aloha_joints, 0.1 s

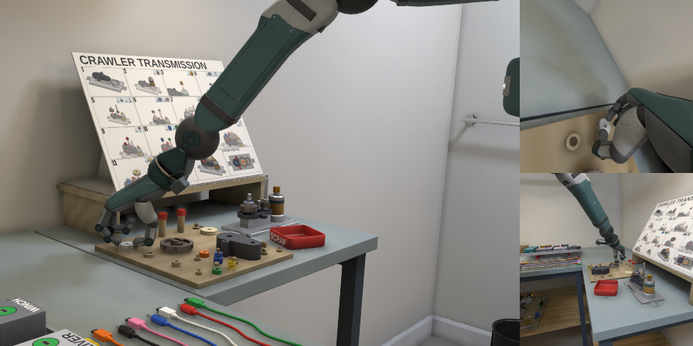R joints -13 83 60 -3 -7, 746 164 13, 6 -6 -100, 95 32 4, 11, tips 17 28 106, 18 63 108, 7 44 73. Torso joints 852. Base. Camera 125 1036 336, 39 -91 -17, -92 -40 5
[-0.219, 1.453, 1.045, -0.045, -0.128, 0.11, 0.017, 0.028, 0.106, 0.018, 0.063, 0.108, 0.007, 0.044, 0.073, 0.852, 0.000, 0.000, 0.000]

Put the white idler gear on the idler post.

[-0.219, 1.443, 1.054, -0.044, -0.128, 0.00, 0.018, 0.032, 0.104, 0.019, 0.058, 0.106, 0.007, 0.044, 0.070, 0.852, 0.000, 0.000, 0.000]
